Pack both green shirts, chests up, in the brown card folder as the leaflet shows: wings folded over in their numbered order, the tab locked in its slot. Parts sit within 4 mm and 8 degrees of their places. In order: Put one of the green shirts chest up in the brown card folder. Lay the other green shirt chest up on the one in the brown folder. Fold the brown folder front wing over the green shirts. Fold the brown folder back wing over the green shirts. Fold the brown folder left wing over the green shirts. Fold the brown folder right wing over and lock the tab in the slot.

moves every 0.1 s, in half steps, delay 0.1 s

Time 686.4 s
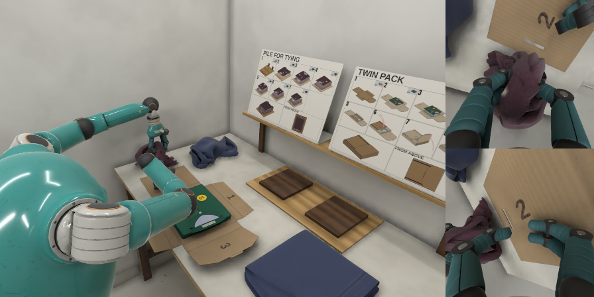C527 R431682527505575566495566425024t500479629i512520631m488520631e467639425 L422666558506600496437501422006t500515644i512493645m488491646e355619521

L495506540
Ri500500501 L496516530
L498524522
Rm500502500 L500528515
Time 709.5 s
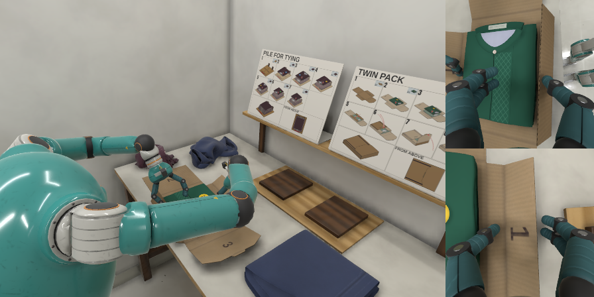C527 R508681499490586551584480550068t500458644i512543645m488543645e507621397 L453669471543585471417525450072t500546644i512457646m488457646e360637515

Lt500494500
L503502503
L512502508
L523504513
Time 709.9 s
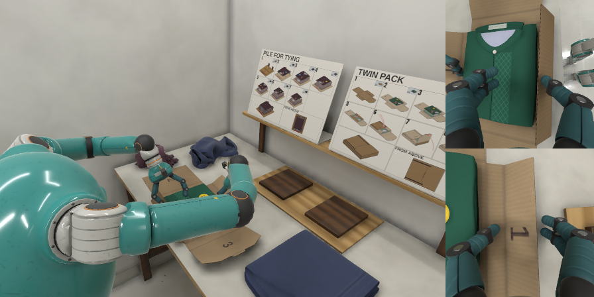C527 R508681499490586551584480550068t500458644i512543645m488543645e507621397 L453669471544585471417525450070t500544644i512457646m488457646e360637515

L529508516
L527510516501500498500
L525514515
L525518515
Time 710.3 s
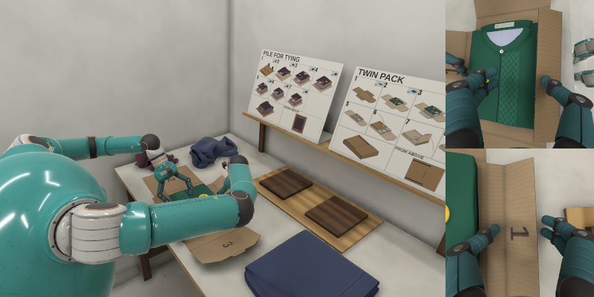C527 R508681499490586551584480550068t500458644i512543645m488543645e507621397 L458670473544585471417526450069t500544644i512457646m488457646e363637514

L521518514
L516518511
L510514507t500498500
Lt500499500
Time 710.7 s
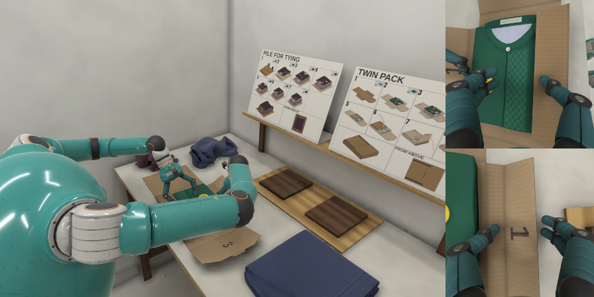C527 R508681499490586551584480550068t500458644i512543645m488543645e507621397 L462673476544585471417526450067t500541644i512457646m488457646e365638514

Lt500500499
Lt500501500
Lt500502500
hold
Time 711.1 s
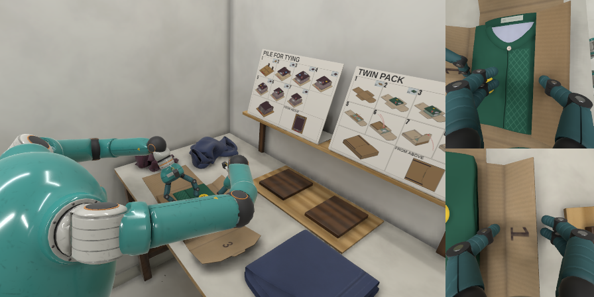C527 R508681499490586551584480550068t500458644i512543645m488543645e507621397 L463674476544585472417526450067t500541643i512457646m488457646e366638513

Lt500503501
R502520499494498500500 L503506503495500509500
R511506505490498507500 L507510506491500518500t500503501
R515492500488506511500t500485500 L509514507487500523500t500503500
R517478490489514516500t500492500 L507514506487500523500t500503500
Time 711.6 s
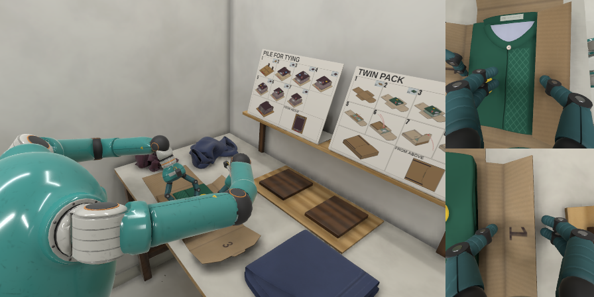C527 R509681500488587548585484551072t500454644i512543645m488543645e506621400 L463674477540586469416521449068t500542644i512457646m488457646e369637513

R520472483491516518500t500507500 L504510501492500514500
R519482476489518518500t500512500 L500506500496500505500
R520490474487518517500t500512500
R519494470486518519500t500507500
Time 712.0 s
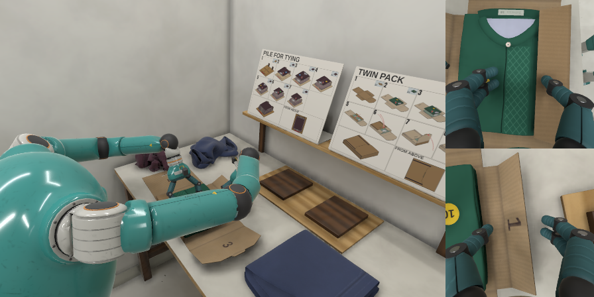C527 R513677496480588542591501541077t500449644i512543645m488543645e506618400 L464676477528588462415505448071t500545644i512457646m488457646e374636512

R521504464486520519500 L502510501496500507500
R520514458487518517500t500500501i500501501m500501501 L504514501491500518500
R509516467489512516500t500500501 L506514502488500521500t500499500
R493510481493504510500t500498501i500502501m500502501 L505514504488500520500
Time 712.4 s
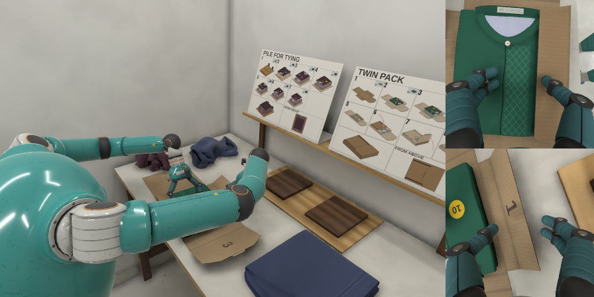C527 R516676490474589537594516529071t500455644i512543645m488543645e508618398 L464677477524588460415500448071t500545644i512457646m488457646e377636512

R479500486496494507500t500497501i500503501m500503501 L501514502492500512500
R478492483500486506500t500498500i500501500m500502500 L498512499496500507500
R478482481503484505500t500496500i500504500m500505500 Lt500497500
R477478479503482505500t500498500i500502500m500503500
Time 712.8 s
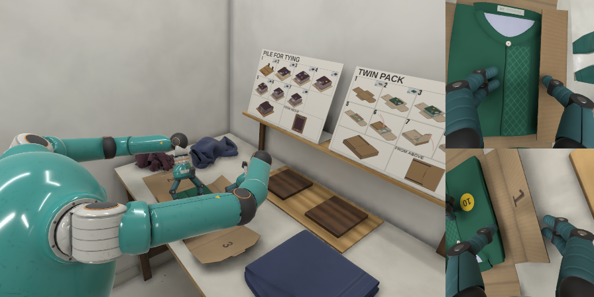C527 R513676484466588533592524530077t500453645i512546647m488546647e509619395 L465677478515588454415487448072t500546644i512457646m488458645e381635510

R476478476503482505500t500494500i500506500m500506500 L498514499499500502500t500497500m500498501
R474484476500482506500t500498500i500502500m500502500 Lt500496500
R474488476500482506500t500493500i500507500m500506500
R474490476502484507500t500498500i500503500m500502500 L498512499
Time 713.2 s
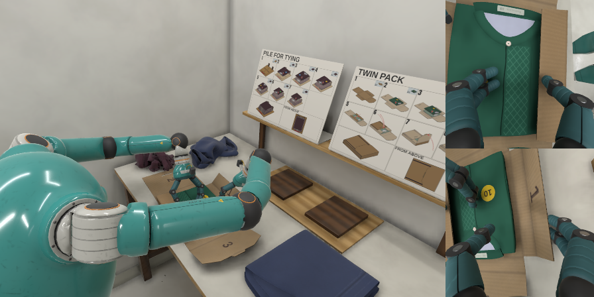C527 R508671479459586530587526542087t500448645i512552647m488552646e511618391 L465677478515588454415487449071t500546644i512457646m488458645e381635510

R473490478501488504500t500493500i500509500m500507500 Lt500496500
R471486479499494504500t500498500i500503500m500501500
R465484477t500492500i500509499m500506500 Lm500497502
R463488477499500504500m500503501
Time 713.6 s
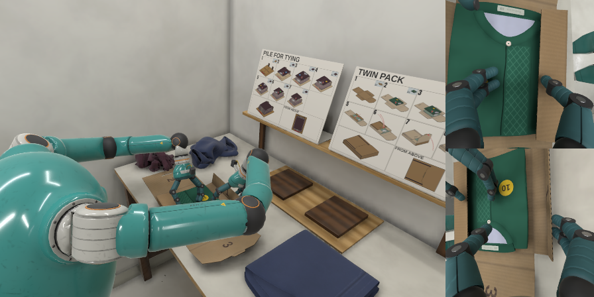C527 R502668474454585527582528550101t500443646i512560647m488562646e513618386 L465677478515588454415487449069t500544644i512457646m488458645e381635510

R473492484t500495500i500502500 Lm500496502
Ri500497501m500495502
Rm500491503 Lt500498499m500495501
Ri500496501m500489503
